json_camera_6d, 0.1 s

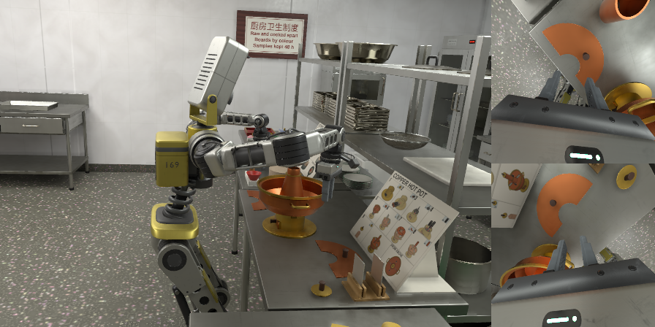R 270 109 1366, -4 96 27, -53 21 -82, 27. L 60 6 1928, -5 96 26, 75 21 -63, 48. Base. Camera 690, 5 -96 -27
{"right": {"position": [0.270, 0.109, 1.366], "rotation": [0.848, 0.181, -0.499, -0.529, 0.210, -0.822], "gripper": 0.027}, "left": {"position": [0.060, 0.006, 1.928], "rotation": [0.661, -0.164, 0.733, 0.749, 0.206, -0.629], "gripper": 0.048}, "base": [0.000, 0.000, 0.000]}

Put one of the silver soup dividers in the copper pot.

{"right": {"position": [0.301, 0.139, 1.326], "rotation": [0.715, 0.221, -0.664, -0.698, 0.166, -0.697], "gripper": 0.027}, "left": {"position": [0.074, 0.046, 1.933], "rotation": [0.387, -0.224, 0.895, 0.921, 0.145, -0.362], "gripper": 0.048}, "base": [0.000, 0.000, 0.000]}
